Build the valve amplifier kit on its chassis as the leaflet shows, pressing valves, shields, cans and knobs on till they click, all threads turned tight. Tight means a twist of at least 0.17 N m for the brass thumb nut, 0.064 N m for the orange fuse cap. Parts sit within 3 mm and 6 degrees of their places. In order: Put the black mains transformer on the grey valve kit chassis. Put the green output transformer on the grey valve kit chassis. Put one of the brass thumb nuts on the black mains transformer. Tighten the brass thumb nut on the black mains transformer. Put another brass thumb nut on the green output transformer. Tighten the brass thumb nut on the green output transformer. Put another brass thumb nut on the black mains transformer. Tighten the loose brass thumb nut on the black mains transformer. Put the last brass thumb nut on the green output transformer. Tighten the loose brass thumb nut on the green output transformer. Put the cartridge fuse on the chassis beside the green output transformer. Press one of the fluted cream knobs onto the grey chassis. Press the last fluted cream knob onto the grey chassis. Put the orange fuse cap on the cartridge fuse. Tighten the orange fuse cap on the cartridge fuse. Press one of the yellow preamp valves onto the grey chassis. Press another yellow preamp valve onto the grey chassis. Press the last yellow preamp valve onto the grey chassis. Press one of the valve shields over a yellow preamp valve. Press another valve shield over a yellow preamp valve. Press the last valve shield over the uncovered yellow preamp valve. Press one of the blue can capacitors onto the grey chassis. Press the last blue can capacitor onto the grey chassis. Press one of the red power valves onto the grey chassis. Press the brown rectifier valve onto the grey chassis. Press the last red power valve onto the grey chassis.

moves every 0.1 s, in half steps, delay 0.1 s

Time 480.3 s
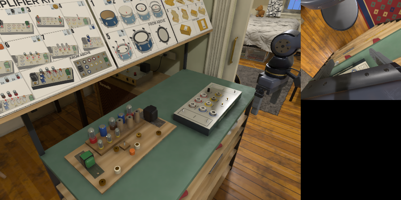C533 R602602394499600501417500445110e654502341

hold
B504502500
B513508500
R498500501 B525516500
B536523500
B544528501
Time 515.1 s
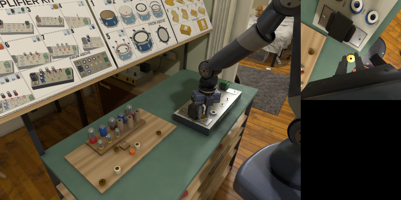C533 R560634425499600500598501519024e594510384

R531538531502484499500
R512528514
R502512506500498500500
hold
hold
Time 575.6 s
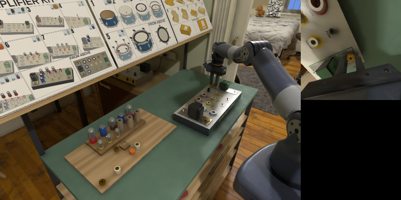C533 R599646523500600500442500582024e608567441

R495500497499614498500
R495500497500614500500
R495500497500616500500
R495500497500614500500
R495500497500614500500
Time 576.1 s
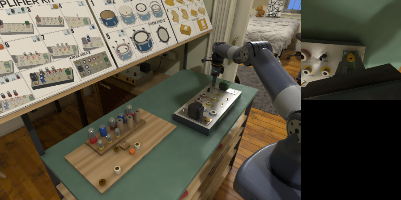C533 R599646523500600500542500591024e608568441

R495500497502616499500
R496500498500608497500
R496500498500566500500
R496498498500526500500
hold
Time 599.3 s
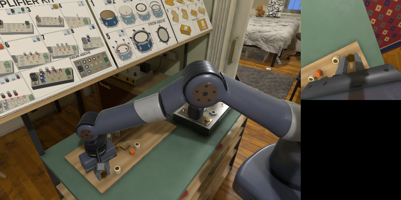C533 R459648363500600500425500434023e536551360

R571450592500452500500
R578458599500438500500
R580466602500428500500
R579474601500424500500
R582478601500420500500
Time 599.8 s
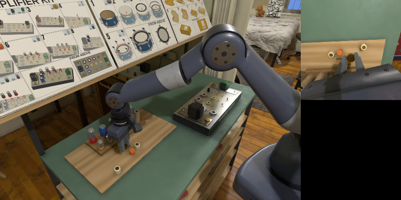C533 R478637388499600500469500405023e550533372

R586480603500412500500
R586480600500408500500
R586482597500408500500
R589484598500406500500
R589486595500404500500
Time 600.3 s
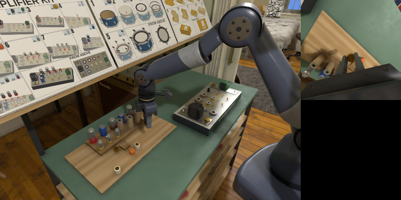C533 R498633413499600499541500409023e561526382

R594488594500402500500
R595488592500400500500
R595492592501398502500
R596500590503400500500
R592514582503404500500
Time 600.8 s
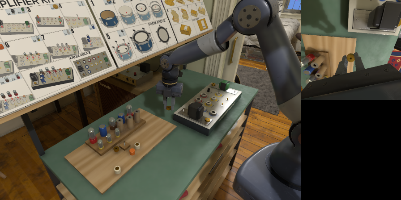C533 R523630439499600499597500477023e574522393

R581526573502414499500
R557536549500440500500
R532540526500466500500
R513530510
R504514502
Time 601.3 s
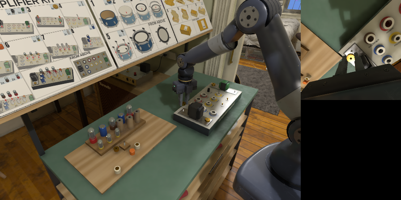C533 R541639455500600500591500541023e580526404

hold
hold
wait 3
R500498497
hold
hold
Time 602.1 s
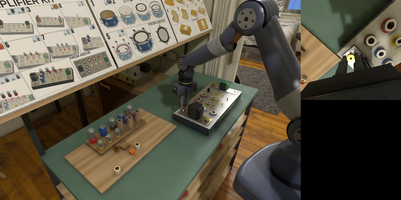C533 R541640455500600500591500541023e580526404

hold
R502500499
R503502497
R502504496
R500508497
R502510499
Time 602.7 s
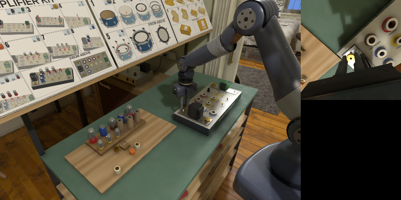C533 R541641455500600500591500541023e580526404

R503510500
R502508499
R502510499
R502510499
R502510499
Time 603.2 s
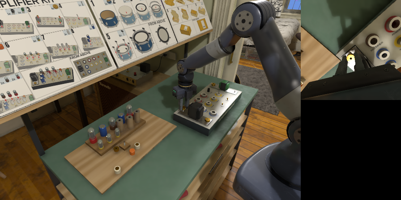C533 R541644455500600500591500541023e579528405

R502510499
R502510499
R502510499
R502498499
hold
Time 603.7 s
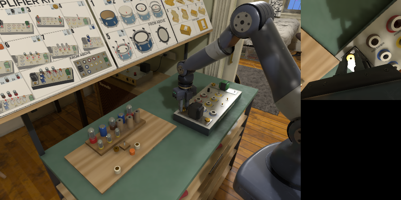C533 R541645455500600500591500541022e578529406

hold
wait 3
R502500499500546500500
R502500499502592499500
R502500499502610499500
R502500499502612499500
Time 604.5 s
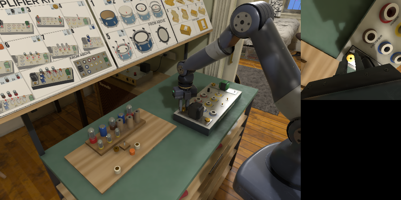C533 R541645455500600500600500510022e578528406

R502500499502612499500
R502500499502614499500
R502500499502614499500
R502500499500612500500
R502500499500612500500
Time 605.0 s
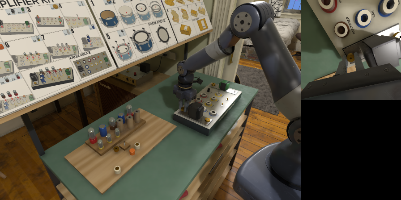C533 R541645455500600500558500419022e578528406

R502500499502612499500
R502500499502614499500
R502500499502612499500
R502500499500612500500
R502500499502614499500
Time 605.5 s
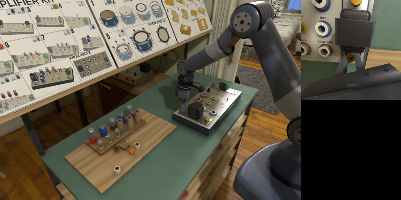C533 R541645455500600500459500409022e578528406

R502500499502612499500
R502500499502612499500
R502500499502610499500
R502500499502612499500
R502500499500612500500
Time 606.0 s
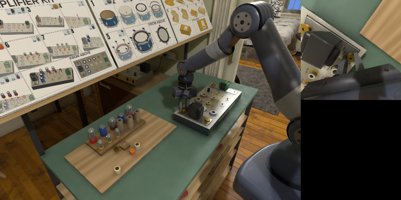C533 R541646455500600500400500491022e578529406

R502500499500614500500
R502500499502612499500
R502500499502612499500
R502500499502612499500
R502500499500614500500
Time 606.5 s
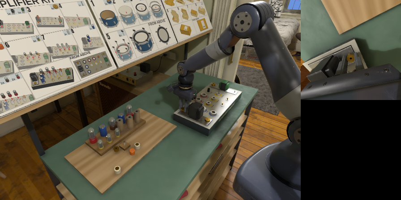C533 R541646455500600500442500582022e578528406

R502500499500610500500
R502500499502610499500
R502502499502612499500
R502502499502606499500
R502500499502566499500
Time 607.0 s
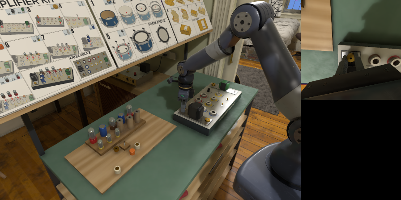C533 R541646455500600500542500591022e578528406

hold
R502500499500504500500
hold
hold
R502502499500452500510
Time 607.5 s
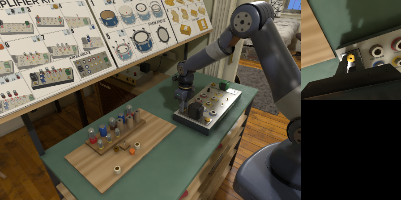C533 R541646455500600500567500574022e578528406

R502502499500406500508
R502502499500388500500
R500498500500386500500
R502496499498388501500
R502498499498386501500
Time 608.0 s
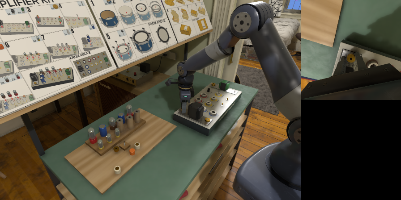C533 R541646455500600500487500599030e578529406

R503498500498388501500
R502498499500388500500
R502498499500386500500
R502498499498388501500
R503500500498388501500
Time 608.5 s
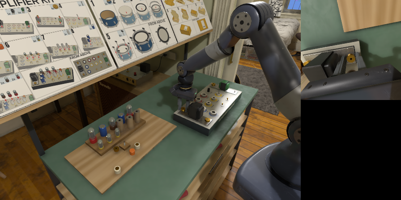C533 R541646455500600500412500547030e578529406

R503500500498388501500
R502498499500388500500
R502498499500388500500
R502498499498388501500
R502498499498388501500
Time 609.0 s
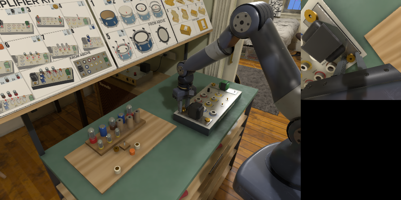C533 R541646455500600500422500438030e578529406

R502498499500390500500
R502500499500386500500
R502500499498388501500
R502498499498388501500
R502498499498388501500
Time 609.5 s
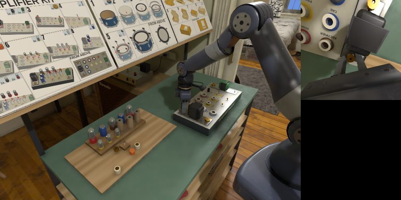C533 R541646455500600500504500400030e578529406

R502498499500388500500
R503498500501386502500
R502498499500386503500
R502498499498388501500
R502500499500386500500
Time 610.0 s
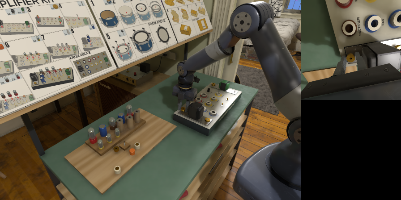C533 R541646455500600500589500454030e578529406

R502500499500386500500
R502498499498394501500
R501498502498434501500
R503498500500476500500
hold
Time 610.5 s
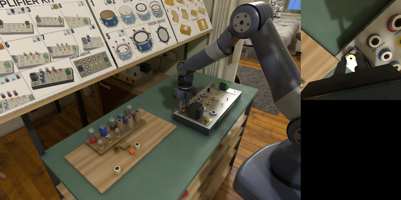C533 R541646455500600500591500542030e578529406

hold
R502498499501548502482
R502498499501594502500
R502500499502612499500
R502500499502612499500
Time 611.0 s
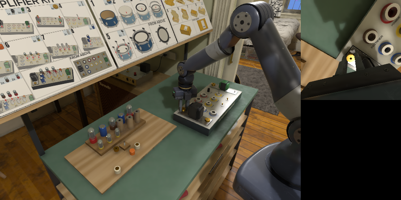C533 R541646455500600500599500511023e578529406

R502500499500612500500
R502500499500614500500
R502500499502614499500
R502500499500614500500
R502500499500614500500
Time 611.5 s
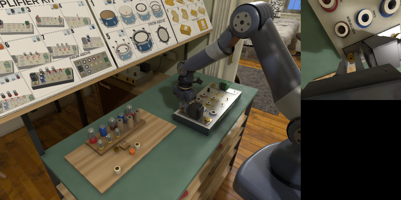C533 R541646455500600500559500419022e578529406

R502500499502612499500
R502500499502614499500
R502500499500612500500
R502500499500614500500
R502500499500614500500
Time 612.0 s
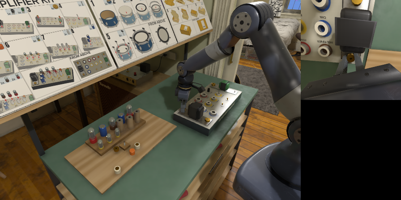C533 R541646455500600500459500409022e578529406

R502500499500612500500
R502500499502612499500
R502500499502614499500
R502500499502614499500
R502500499502612499500
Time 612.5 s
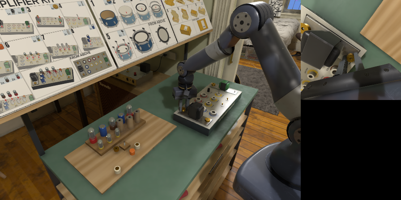C533 R541646455500600500400500491022e578529406

R502500499500612500500
R500500497500612500500
R500500497502612499500
R500500497500614500500
R500500497500614500500
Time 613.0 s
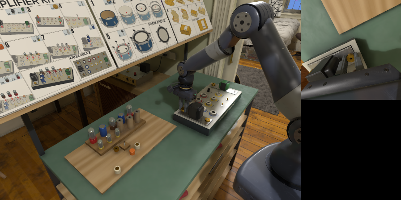C533 R541646455500600500442500582022e578529406

R502500499500612500500
R502500499500612500500
R502500499502612499500
R502500499502606499500
R500500500500566500500
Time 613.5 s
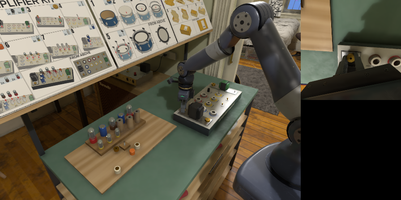C533 R541646455500600500543500590022e578529406

hold
R500500500500504500500
hold
hold
R502500499500452500510
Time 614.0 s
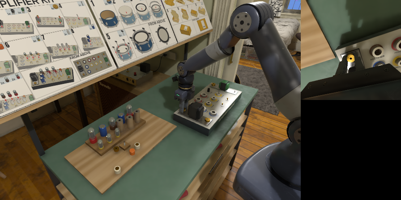C533 R541646455500600500568500574022e578529406

R502500499500406500508
R500500500500388500500
R500498500498388501500
R502498499498388501500
R503498500500386500500
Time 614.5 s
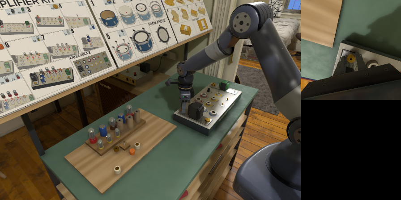C533 R541646455500600500499500600030e578529406

R502498499500388500500
R502498499498388501500
R502498499498386501500
R502498499500386500500
R502498499500384500500
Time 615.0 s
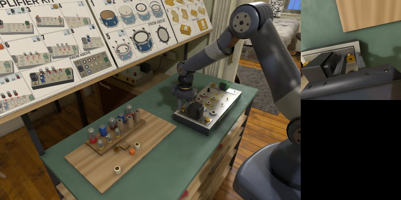C533 R541646455500600500408500538030e578529406

R502500499498388501500
R503500500498388501500
R503498500500388500500
R502498499500388500500
R502498499498388501500
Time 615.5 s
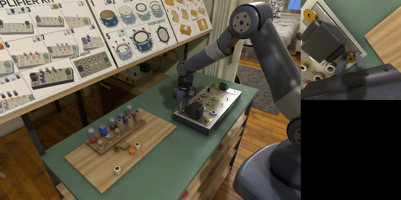C533 R541646455500600500422500438030e578529406

R502498499498388501500
R502498499500386500500
R502500499500388500500
R502500499498388501500
R502498499498388501500
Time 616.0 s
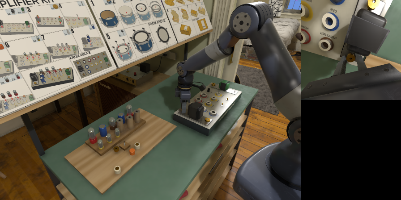C533 R541646455500600500504500400030e578529406

R502498499500386500500
R502498499500388500500
R502498499498386501500
R503498500498386501500
R503500500500388503500
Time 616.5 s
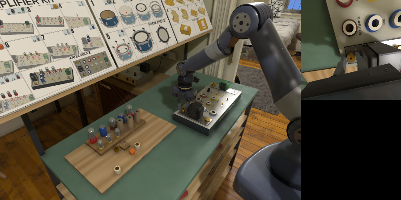C533 R541646455500600500589500454030e578529406

R502500499500386503500
R502498499500394500500
R502498499500434500500
hold
hold
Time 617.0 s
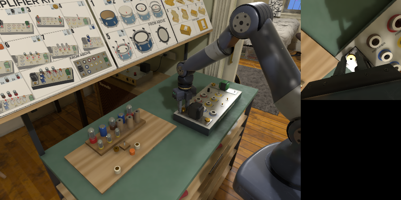C533 R541646455500600500590500543030e578529406

hold
R502498499500546500482
R502498499502594499500
R502498499502612499500
R502498499502612499500
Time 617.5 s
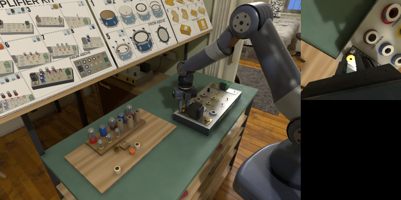C533 R541646455500600500600500501024e578529406

R502498499500614500500
R502498499502612499500
R502498499502612499500
R502498499500612500500
R502498499500614500500
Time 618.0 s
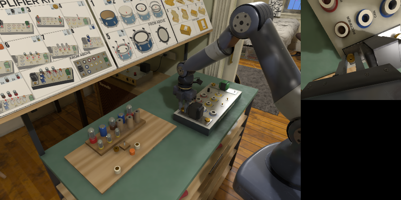C533 R541646455500600500560500420024e578529406

R502498499502612499500
R502498499502612499500
R502498499500612500500
R502498499501612502500
R502498499503612500500
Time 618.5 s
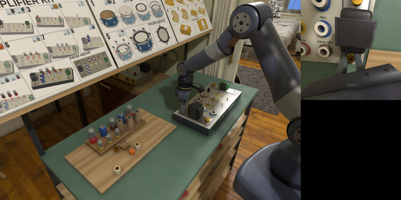C533 R541646455500600500450500413023e578529406

R502498499502614499500
R502498499500614500500
R502498499500614500500
R502500499502614499500
R502500499502612499500
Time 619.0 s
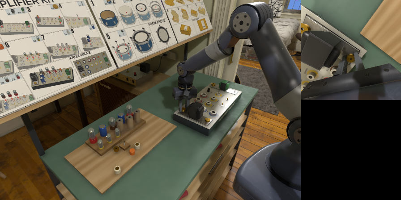C533 R541646455500600500400500501023e578529406

R502500499502612499500
R502500499500612500500
R502500499500612500500
R502500499502612499500
R502500499502614499500
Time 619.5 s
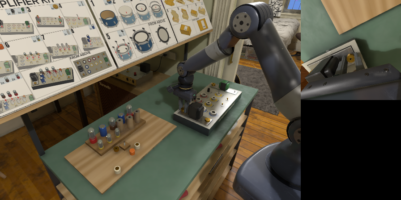C533 R541646455500600500442500582023e578529406

R502500499500612500500
R502500499500614500500
R502500499502612499500
R502500499502606499500
R502500499500566500500
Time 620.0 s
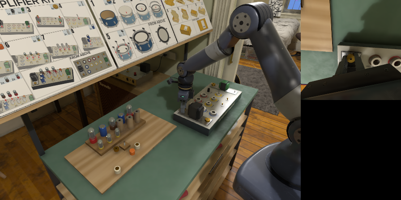C533 R541647455500600500543500590023e578529406

R502500499500526500500
hold
hold
R502498499500452500510
R502498499500406500507
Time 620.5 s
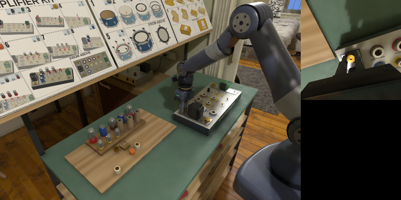C533 R541647455500600500564500577023e578529406

R502500499498390501500
R502498499498386501500
R502498499498386501500
R502498499498388501500
R503498500498388501500
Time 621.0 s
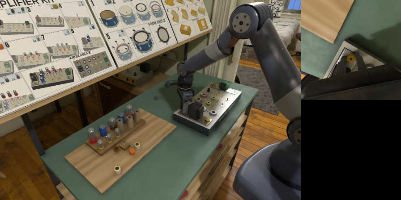C533 R541647455500600500476500597030e578529406

R503498500500386503500
R502498499501388502500
R502500499500388500500
R502500499500386500500
R502498499498388501500
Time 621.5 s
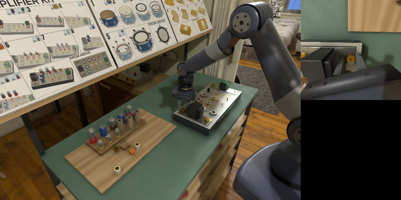C533 R541647455500600500404500528030e578529406

R502498499498386501500
R502498499500386500500
R502498499500388500500
R502498499498386501500
R503500500498388501500
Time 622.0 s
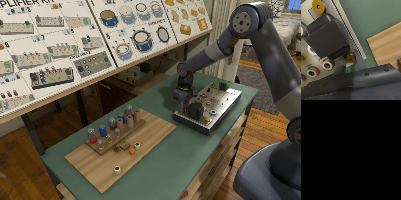C533 R541647455500600500428500430030e578529406

R503500500500388500500
R502498499500386500500
R502498499500388500500
R500498500498386501500
R502498499498386501500
